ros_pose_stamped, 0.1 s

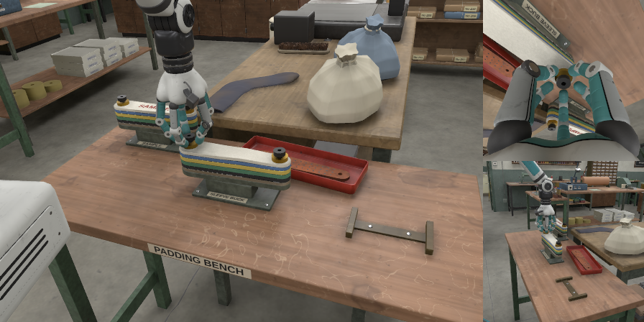R 594 -110 935, 0 0 -100, 43 90 0, 38, tips 0 -27 147, 26 -8 147, 16 22 147, -16 22 147, -26 -8 146. Base. Camera -136 -369 1333, 83 17 -53, 16 -99 -6
pose: {position: {x: 0.5935, y: -0.1104, z: 0.9354}, orientation: {x: 0.220, y: 0.976, z: 0.001, w: 0.001}}
gripper: {position: 0.0384}
thumb: {thumb_x: 0.0000, thumb_y: -0.0269, thumb_z: 0.1469}
index: {index_x: 0.0256, index_y: -0.0085, index_z: 0.1468}
middle: {middle_x: 0.0161, middle_y: 0.0220, middle_z: 0.1469}
ring: {ring_x: -0.0161, ring_y: 0.0222, ring_z: 0.1470}
little: {little_x: -0.0258, little_y: -0.0082, little_z: 0.1464}
base: {forward: 0.0000, left: 0.0000, turn_left: 0.000}

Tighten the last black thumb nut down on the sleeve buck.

pose: {position: {x: 0.5935, y: -0.1108, z: 0.9355}, orientation: {x: -0.001, y: 1.000, z: 0.001, w: 0.000}}
thumb: {thumb_x: 0.0000, thumb_y: -0.0268, thumb_z: 0.1469}
index: {index_x: 0.0259, index_y: -0.0088, index_z: 0.1462}
middle: {middle_x: 0.0166, middle_y: 0.0226, middle_z: 0.1461}
ring: {ring_x: -0.0162, ring_y: 0.0225, ring_z: 0.1463}
little: {little_x: -0.0261, little_y: -0.0089, little_z: 0.1456}
